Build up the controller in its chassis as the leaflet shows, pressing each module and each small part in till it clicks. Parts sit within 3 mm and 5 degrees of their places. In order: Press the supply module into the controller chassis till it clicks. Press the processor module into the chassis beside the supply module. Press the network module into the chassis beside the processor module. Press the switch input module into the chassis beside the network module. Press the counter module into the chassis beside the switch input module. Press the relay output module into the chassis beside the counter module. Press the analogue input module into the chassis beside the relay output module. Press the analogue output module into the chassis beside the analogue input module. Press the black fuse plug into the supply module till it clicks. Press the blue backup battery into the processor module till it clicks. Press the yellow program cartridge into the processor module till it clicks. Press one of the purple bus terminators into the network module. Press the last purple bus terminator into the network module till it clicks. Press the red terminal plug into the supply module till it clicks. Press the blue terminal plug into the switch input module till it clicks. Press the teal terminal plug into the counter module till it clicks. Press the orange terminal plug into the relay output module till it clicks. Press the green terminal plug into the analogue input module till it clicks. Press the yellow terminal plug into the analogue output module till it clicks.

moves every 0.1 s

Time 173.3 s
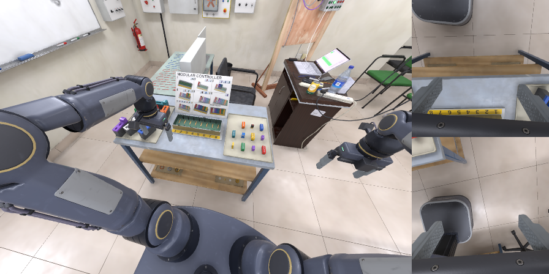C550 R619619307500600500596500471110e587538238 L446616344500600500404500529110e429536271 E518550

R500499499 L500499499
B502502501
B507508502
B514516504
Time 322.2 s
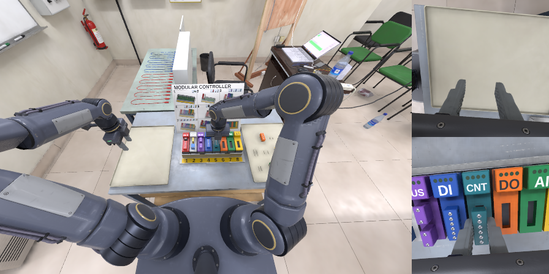C555 R512657350500600500600500504019e550546305 L405641335500600500496500600042e401546266 E498554

hold
R501501499
R501503499500499501500
R502504499
R501506499
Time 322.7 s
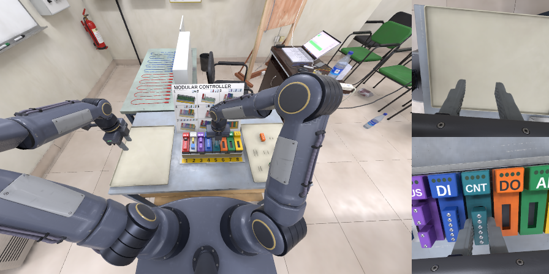C555 R512658350499600500600501505019e550547305 L405641335500600500496500600042e401546266 E498554

R501512499
R501518499
R501514499
R501511499
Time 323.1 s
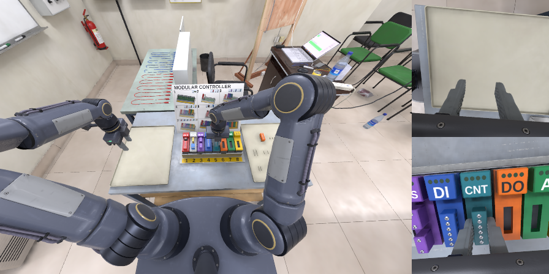C555 R512661351500600501600500505019e549548308 L405641336500600500496500600042e401546267 E498554

R501505499
R501500499
R501498498
hold
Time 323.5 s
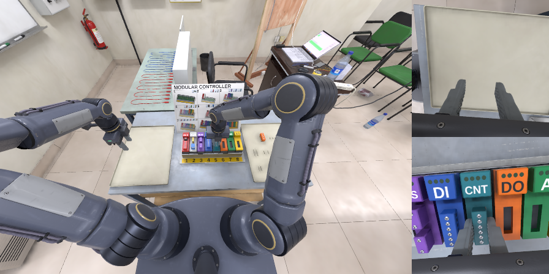C555 R512660350499600500600501505019e549548307 L405641335500600500496500600042e401546266 E498554

hold
hold
R501498499500500500510
R501498499500500500509
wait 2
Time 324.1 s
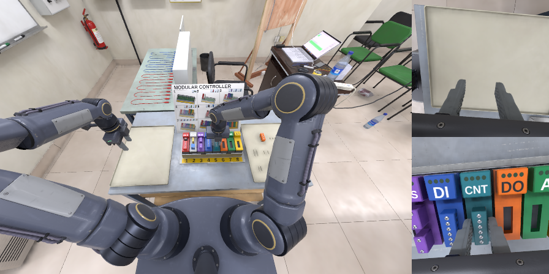C555 R512660350500600500600500505029e549548307 L405641335500600500496500600042e401546266 E498554

R501497499
R501485499
R504472500500500500506
R519468505
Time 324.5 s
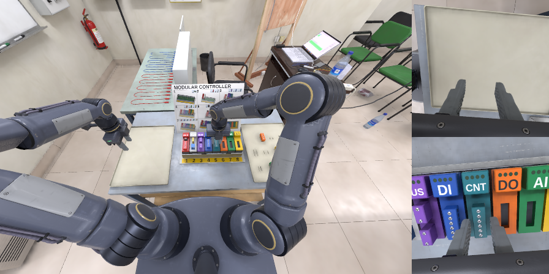C555 R513655350500600500600500505028e551545304 L405641335500600500496500600042e401546266 E498554

R537474511
R551485515
R557494517
R561499517
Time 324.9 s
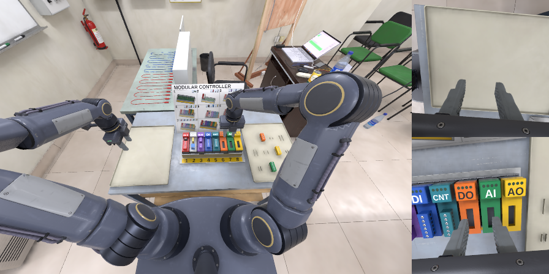C555 R531647356499600500600501505034e562544299 L405641335500600500496500600042e401546266 E498554

R561500518
R560500518
R560500518
R561502518
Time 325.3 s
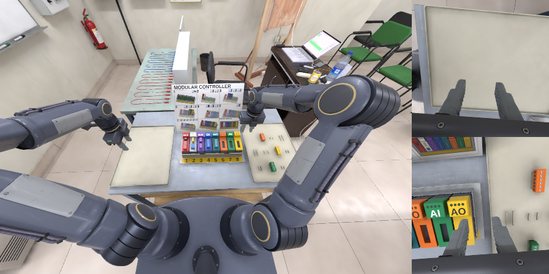C555 R556648364499600500600501505034e571546300 L405641335500600500496500600042e401546266 E498554

R560505517
R558512516
R555521516
R542533512
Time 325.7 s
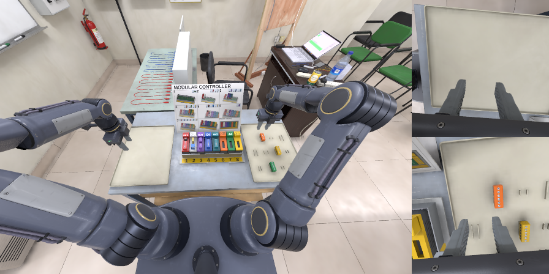C555 R579653372499600500600501505034e578553305 L405641335500600500496500600042e401546266 E498554

R529540508
R514538504
R505531501
R500518499
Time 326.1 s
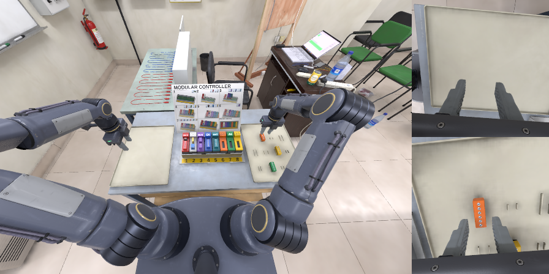C555 R587668374499600500600501505034e582562312 L405641335500600500496500600042e401546265 E498554

hold
hold
R500499499
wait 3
R499500500
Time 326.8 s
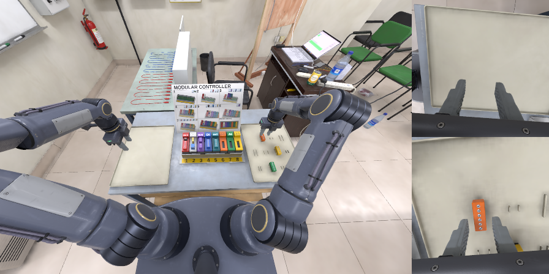C555 R587670374500600500600500505034e582563312 L405641335500600500496500600042e401546266 E498554

hold
hold
hold
R500507499500499500500
R500516499
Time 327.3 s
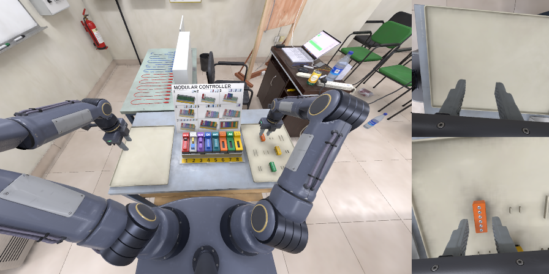C555 R587672375500600500600500506034e582563313 L405641335500600500496500600042e401546266 E498554

R500520499
R500517500500500500466
R500510499
hold
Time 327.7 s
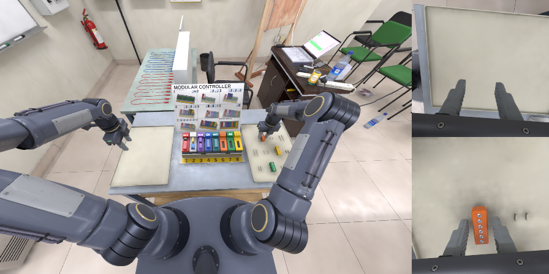C555 R587678375500600500600500506034e582567316 L405641335500600500496500600042e401546265 E498554

hold
R500499499
hold
R500497499
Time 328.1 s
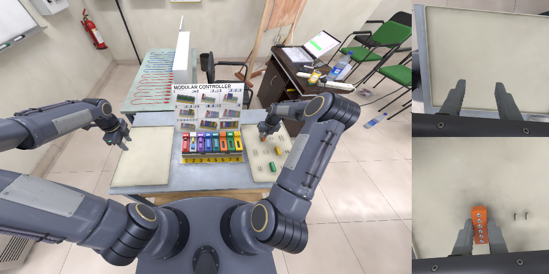C555 R587678375500600500600500506019e582567316 L405641335500600500496500600042e401546266 E498554

R500488499
R500476499
R498462499e500482485
R494452498
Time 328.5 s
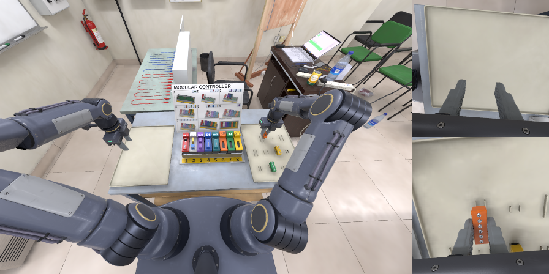C555 R586667374500600500600500506019e582563312 L405641335500600500496500600042e401546265 E498554

R482447493
R467450487
R452461482
R444474479
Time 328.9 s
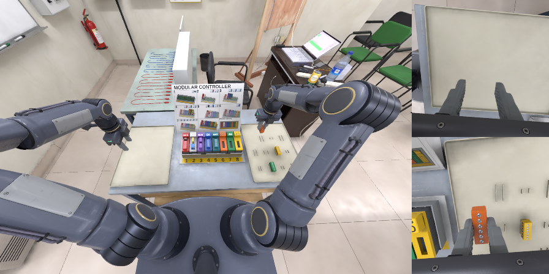C555 R572649369500600500600500506019e577551303 L405641335500600500496500600042e401546266 E498554

R438484477
R437491476
R436496476500501500500
R437498476
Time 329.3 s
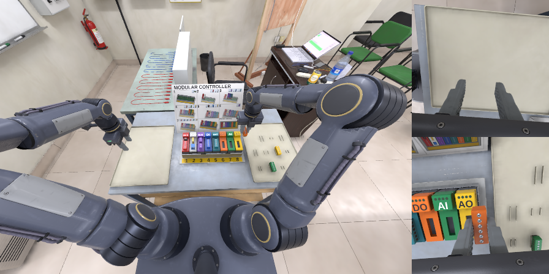C555 R546646359500600500600500505019e569544298 L405641335500600500496500600042e401546266 E498554

R438500476
R441504477
R455514482
R471523489
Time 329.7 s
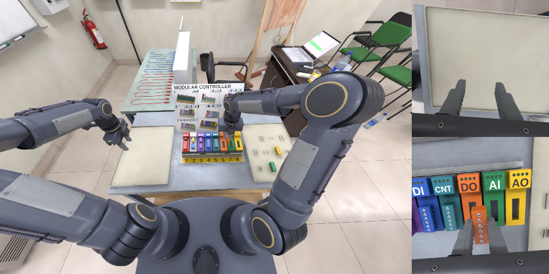C555 R525649351501600500600499505019e560543298 L405641335500600500496500600042e401546266 E498554

R486526494
R496520498500500501500
R501512498
R502504499
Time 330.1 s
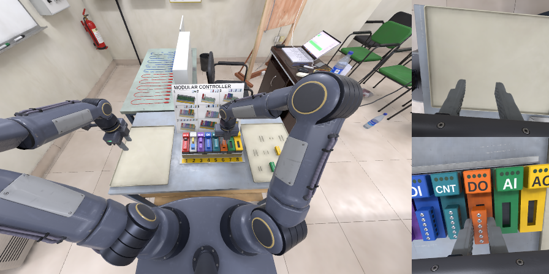C555 R522657350500600500600500505019e556545303 L405641335500600500496500600042e401546266 E498554

hold
hold
R501500500
R502502500500501500500
R502504500
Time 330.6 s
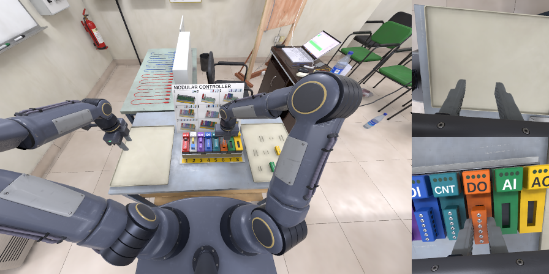C555 R523657351500600500600500504019e556546303 L405641335500600500496500600042e401546266 E498554

R501506499
R500512499
R501518499
R501514499
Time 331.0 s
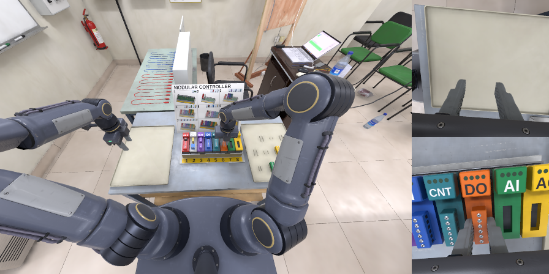C555 R522661351500600500600500504019e555547306 L405641335500600500496500600042e401546266 E498554

hold
R501505500
R501499499
R501498499
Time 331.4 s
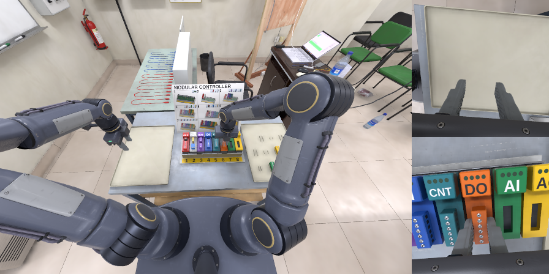C555 R523661351500600500600500504019e555547305 L405641335500600500496500600042e401546266 E498554

hold
hold
hold
R501498500500500500510
hold
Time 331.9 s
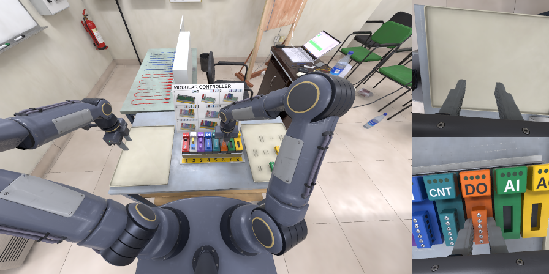C555 R523661350500600500600500504019e555547305 L405641335500600500496500600042e401546266 E498554

hold
hold
R501496499
R501483498
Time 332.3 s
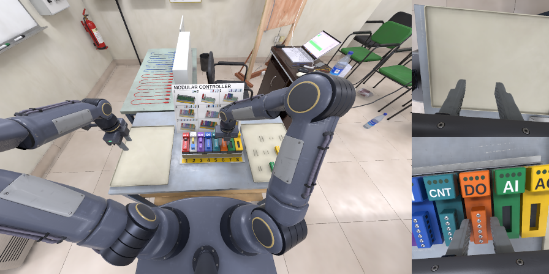C555 R523660351500600500600500504029e556547305 L405641335500600500496500600042e401546266 E498554

R504470497500500500505
R521468491
R541476483
R556487477500500500500
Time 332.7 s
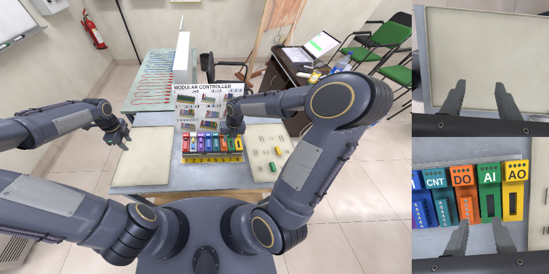C555 R531649348500600500600500504034e563541295 L405641335500600500496500600042e401546266 E498554

R561495475
R562499475500499500500
R562500475
R561501475
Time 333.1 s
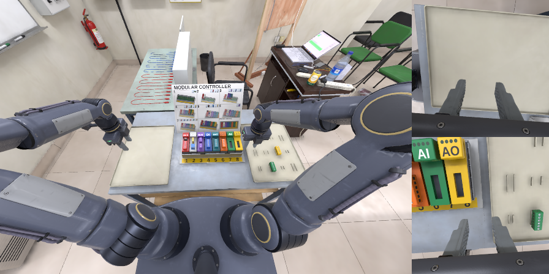C555 R556647338499600500600501505034e574538281 L405641335500600500496500600042e401546266 E498554

R561504475
R560510475
R556519477
R547532481
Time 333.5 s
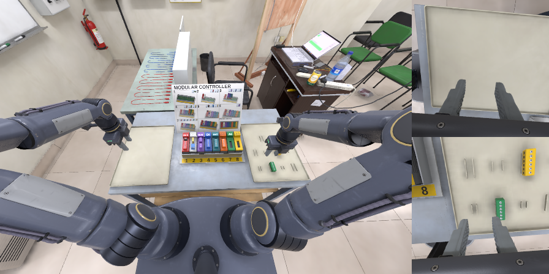C555 R581652329499600500600501505034e579537273 L405641335500600500496500600042e401546266 E498554

R533541486
R517541492
R507534496
R501518499
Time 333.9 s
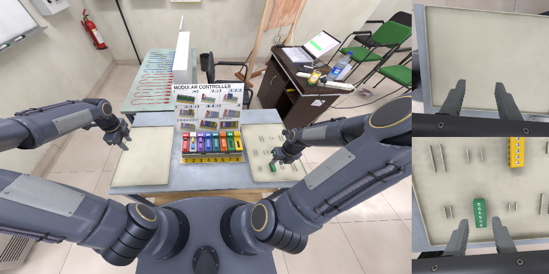C555 R590668325499600500600501505034e583543284 L405641335500600500496500600042e401546266 E498554

R500506499
hold
hold
R499509499
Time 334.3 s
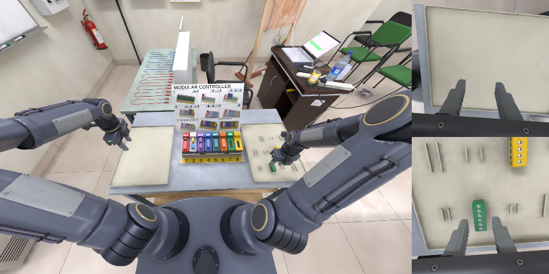C555 R590670325500600500600500505034e583544285 L405641335500600500496500600042e401546266 E498554

R499518499501499499500
R499521499
R500517500500500500466
R500510499500500500500
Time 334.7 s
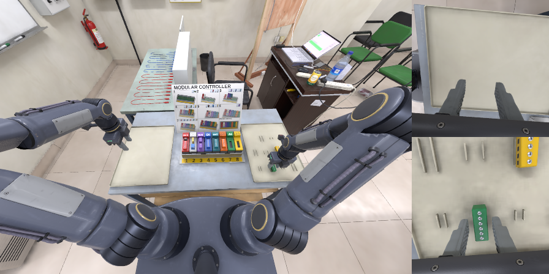C555 R589677325500600500600500506034e584547292 L405641335500600500496500600042e401546266 E498554

R500504499
hold
hold
hold
R500498499
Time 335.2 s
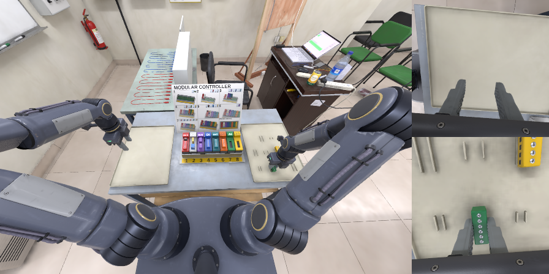C555 R589678325500600501600500506019e584548293 L405641335500600500496500600042e401546266 E498554

R500489499
R500477499
R499464500
R496456501
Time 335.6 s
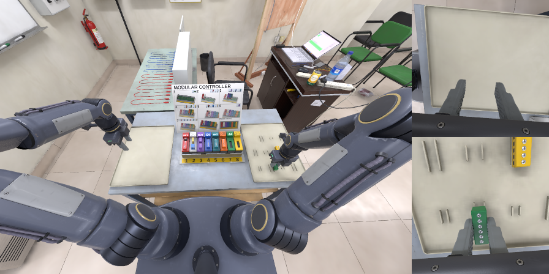C555 R589670325500600501600499506019e583543285 L405641335500600500496500600042e401546266 E498554

R486451507
R474452512
R460460519
R451472523
